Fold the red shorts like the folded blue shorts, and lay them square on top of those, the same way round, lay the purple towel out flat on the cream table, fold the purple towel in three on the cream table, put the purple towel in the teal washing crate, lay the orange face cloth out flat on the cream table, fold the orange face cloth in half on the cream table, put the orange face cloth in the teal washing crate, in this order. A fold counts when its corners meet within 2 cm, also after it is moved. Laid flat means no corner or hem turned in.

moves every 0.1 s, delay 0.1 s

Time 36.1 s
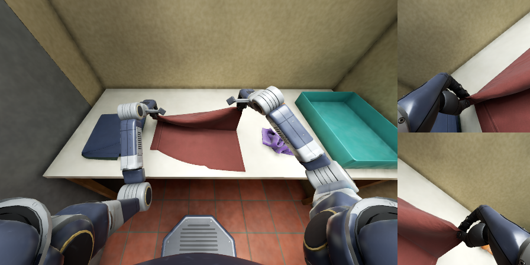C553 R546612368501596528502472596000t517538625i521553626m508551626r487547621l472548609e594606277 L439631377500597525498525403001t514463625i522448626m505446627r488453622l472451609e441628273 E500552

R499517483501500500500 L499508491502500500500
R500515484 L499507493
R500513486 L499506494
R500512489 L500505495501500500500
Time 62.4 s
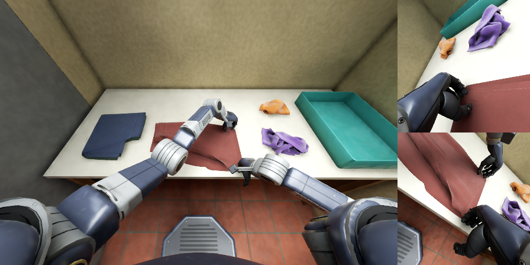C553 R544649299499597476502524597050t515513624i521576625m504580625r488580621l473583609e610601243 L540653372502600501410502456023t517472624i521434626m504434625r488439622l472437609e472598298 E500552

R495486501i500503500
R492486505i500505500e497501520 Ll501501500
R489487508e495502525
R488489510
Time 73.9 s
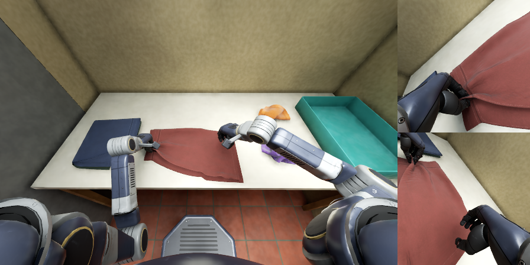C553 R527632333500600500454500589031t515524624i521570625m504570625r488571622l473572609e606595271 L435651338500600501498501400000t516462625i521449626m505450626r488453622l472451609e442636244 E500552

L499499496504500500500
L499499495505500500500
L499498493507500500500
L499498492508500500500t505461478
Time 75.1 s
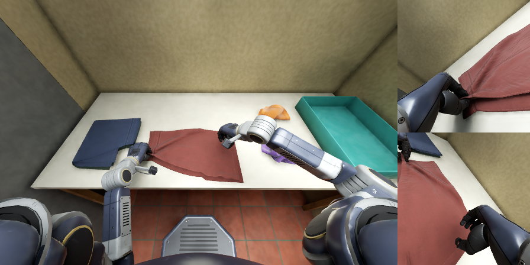C553 R527632333500600500454500589031t515524624i521570625m504570625r488571622l473572609e606595271 L434650330501592539498539408000t516461624i521449626m505451626r488453622l472451609e447630213 E500552

L499502494507500500500
L499502495506500500500
L499501495504500500500
L499501496503500500500
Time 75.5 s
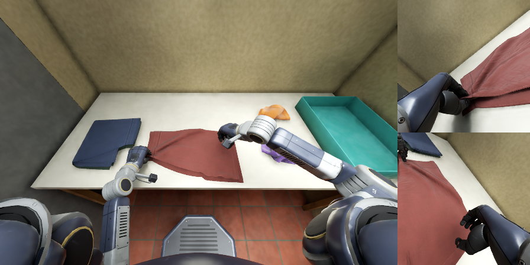C553 R527632333500600500454500589031t515524624i521570625m504570625r488571622l473572609e606595271 L434651328501588547498547412000t516461624i521449626m505451626r488453622l472451609e447628207 E500552

hold
hold
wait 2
L500499499t504466482i497521490m500510494r500498500l500499500
L500498499499500500500t501484493i499505497m499498498r500492500l499492501
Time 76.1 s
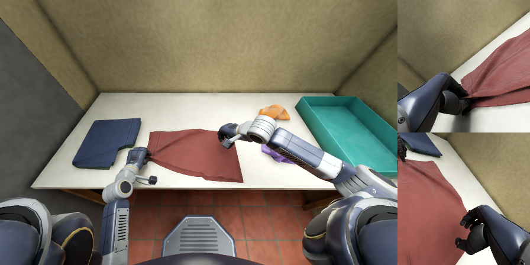C553 R527632333500600500454500589031t515524624i521570625m504570625r488571622l473572609e606595271 L434651328501588548498548412000t516461624i521449626m505451626r488453622l472451609e447627206 E500552

L500498499t499507499i499488499m499486499r499482501l499482501
L500497498499500500500t499516500i499487499m500481500r500480500l500480500
L500497498498500500500t499520501i499483499m500482500l501487499
L499497498t500513501r501492499l501493499
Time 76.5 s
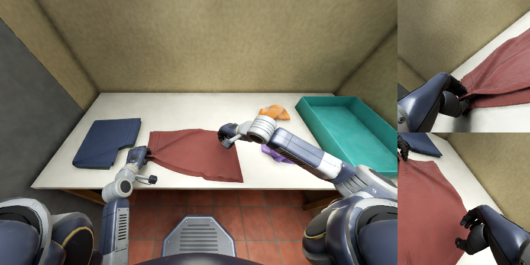C553 R527632333500600500454500589031t515524624i521570625m504570625r488571622l473572609e606595271 L434650328501589546498546411018t515469624i521438625m504436625r487434622l471432610e447628206 E500552

L499497497499500500500t500504500i500494500m500497500r500497500
L499498497499500500500i500499500
L500498497498500499500t500499500l500499500
L500497496498500500500i500501500
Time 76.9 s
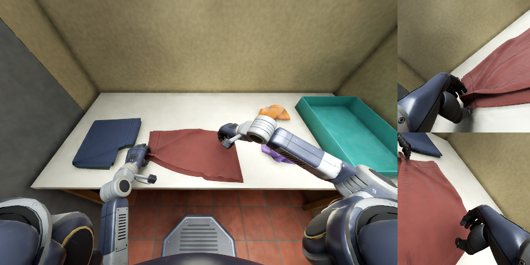C553 R527632333500600500454500589031t515524624i521570625m504570625r488571622l473572609e606595271 L434649327501590544498544410033t515477624i521429625m504430625r487430622l472428609e447628207 E500552

L499496495495500500500
L499496493492500500500
L499496491491500500500
L499496490491500500500
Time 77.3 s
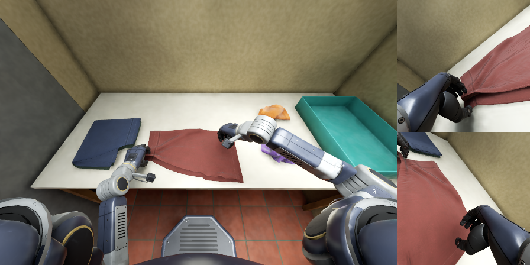C553 R527632333500600500454500589031t515524624i521570625m504570625r488571622l473572609e606595271 L433648324501593536498536407032t515477624i521430625m504430625r487430622l472428609e448629209 E500552

L498496493491500500500
L498494496490500500500
L499492499490500500500
L500491502490500500500
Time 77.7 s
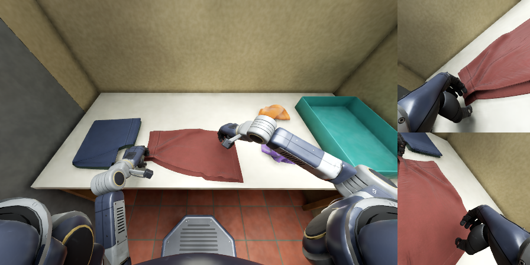C553 R527632333500600500454500589031t515524624i521570625m504570625r488571622l473572609e606595271 L433645321500598520498520402032t515477624i521430625m504430625r487430622l472428609e447632217 E500552

L500489503490500500500
L500487504490500500500
L500486505491501500500
L499486506491501500500
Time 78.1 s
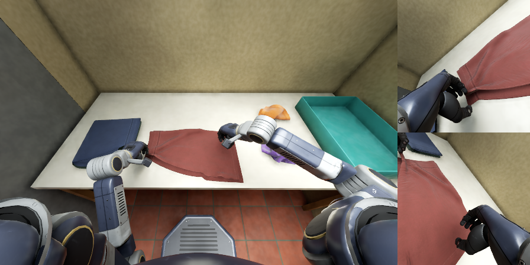C553 R527632333500600500454500589031t515524624i521570625m504570625r488571622l473572609e606595271 L433641323500600507498507400032t515477624i521430625m504430625r487430622l472428609e444636234 E500552

L499490504494500500500
L500496501
hold
hold
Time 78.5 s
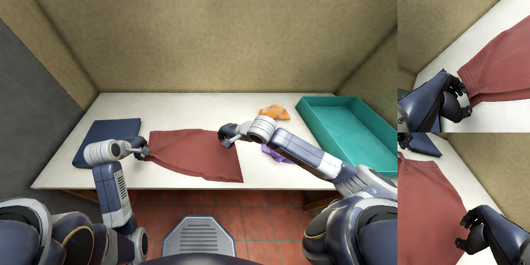C553 R527632333500600500454500589031t515524624i521570625m504570625r488571622l473572609e606595271 L433638324500600500498500400032t515477624i521430625m504430625r487430622l472428609e443636241 E500552

B501499500
B504491499
B509478498
B513467498
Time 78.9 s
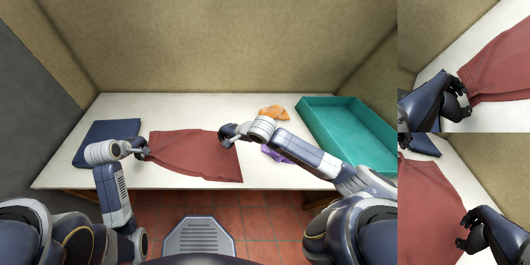C553 R527631333501600500454500589031t515524624i521570625m504570625r488571622l473572609e608595272 L434638324501600500498500400032t515477624i521430625m504430625r487430622l472428609e445636242 E500552

B514466498
B510475498
B504489499
hold
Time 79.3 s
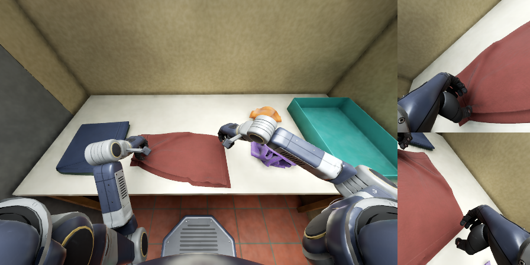C553 R525632333499600500454500589031t515524624i521570625m504570625r488571622l473572609e603595270 L432637323499600500498500400032t515477624i521430625m504430625r487430622l472428609e440636240 E500552

hold
hold
hold
hold
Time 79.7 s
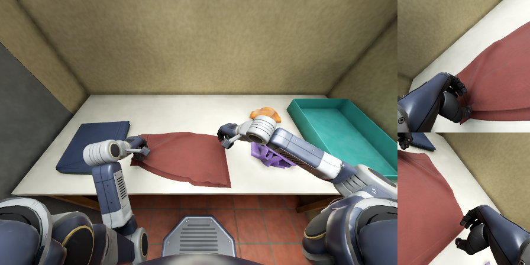C553 R527632333500600500454500589031t515524624i521570625m504570625r488571622l473572609e607595271 L433638324501600500498500400032t515477624i521430625m504430625r487430622l472428609e444636241 E500552

hold
hold
hold
hold
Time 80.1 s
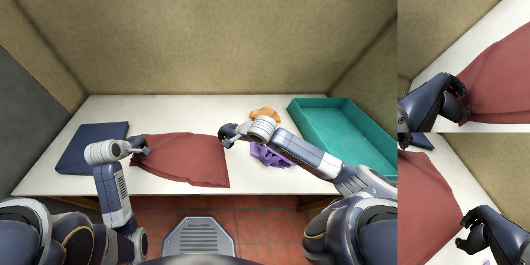C553 R527632333500600500454500589031t515524624i521570625m504570625r488571622l473572609e606595271 L433638324500600500498500400032t515477624i521430625m504430625r487430622l472428609e443636241 E500552

R498500499500499500500t500495500i500505500m500505500r500505500l500505500 L499499502500502500500t500505500i500494500m500494500r500494500l500494500
R495500498500497500500t500494500i500506500m500506500l500506500 L498499504500504500500
R491499498500496500500r500505500 L496498506500506500500
R488499498500495500500m500502500r500502500 L494498509500508500500t500502500
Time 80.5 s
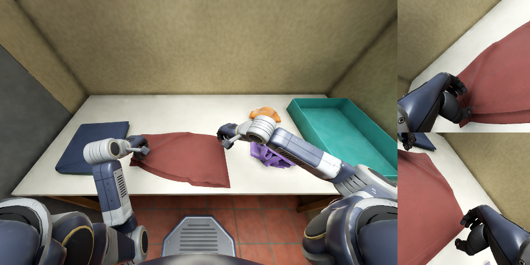C553 R525632333500600500451500587040t515520624i521574625m504575625r488575622l472577609e605595272 L432638325500600500494500400041t515481624i521425625m504425625r487424622l472423609e442636244 E500552

R485499497500493500500 L493498511500510500500
R482499496500492500500 L492497513500511500500
R478499496500490500500 L491497515500513500500
R474499496501489500500 L491497517501516500500
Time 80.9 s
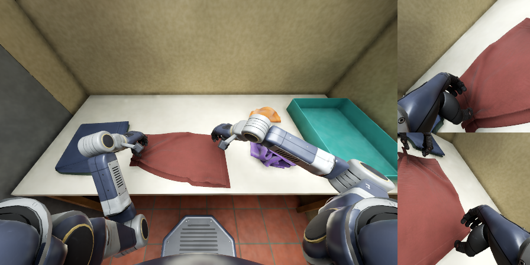C553 R516632332500600500440500580043t515518624i521576625m504576625r487576622l472578609e602595278 L429636332500600500475500403043t515482624i521424625m504424625r487424622l472422609e440635254 E500552

R472499495501489500500e488496519 L491497517501517500500
R471499495500489500500e486495520 L491498516500516500500
R471500496500489500500e484496520 L492498514500516500500
R470500496500489501500e482497519 L494498513500516500500
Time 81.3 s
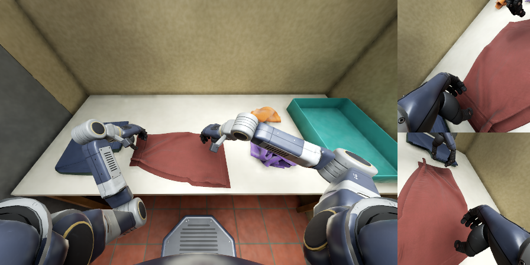C553 R505632330500600500429500570043t515518624i521576625m504576625r487576622l472578609e596593286 L426636339500600500454500411043t515482624i521424625m504424625r487424622l472422609e436631265 E500552

R469499496500489501500 L495498513500516500500
R469499496500489500500 L496498513501516500500
R468500495500489500500 L498499511501516500500
R466499496500489500500 L499500510500516500500
